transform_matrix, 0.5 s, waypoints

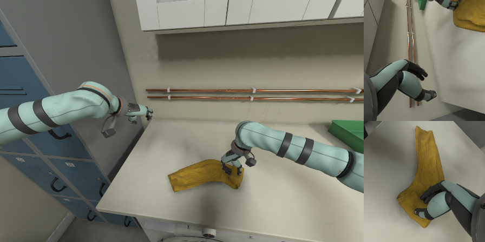R 508 -87 27, -12 -42 -90, 26 86 -44, 23, tips 13 22 104, 18 58 105, 3 57 105. L 524 297 225, 47 34 -81, -67 74 -8, 39, tips 12 -13 105, 18 -65 105, 3 -65 106. Base. Head 15 24. Camera 167 24 481, 81 23 -54, 25 -97 -4
right matrix: -0.957 0.260 -0.125 0.508 0.288 0.861 -0.419 -0.087 -0.002 -0.437 -0.900 0.027; gripper: 0.023; thumb: 0.013 0.022 0.104; index: 0.018 0.058 0.105; middle: 0.003 0.057 0.105
left matrix: -0.574 -0.670 0.470 0.524 -0.581 0.738 0.343 0.297 -0.577 -0.076 -0.813 0.225; gripper: 0.039; thumb: 0.012 -0.013 0.105; index: 0.018 -0.065 0.105; middle: 0.003 -0.065 0.106
base: 0.000 0.000 0.000
head: 0.260 0.419

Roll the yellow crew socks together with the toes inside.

right matrix: -0.958 0.276 -0.083 0.506 0.288 0.918 -0.273 -0.093 0.001 -0.285 -0.958 0.027; gripper: 0.037; thumb: 0.013 0.013 0.104; index: 0.018 0.066 0.105; middle: 0.003 0.066 0.105
left matrix: -0.576 -0.671 0.467 0.524 -0.582 0.738 0.342 0.297 -0.574 -0.075 -0.815 0.225; thumb: 0.013 -0.013 0.105; index: 0.018 -0.064 0.105; middle: 0.003 -0.064 0.105
base: 0.000 0.000 -0.001
head: 0.260 0.421
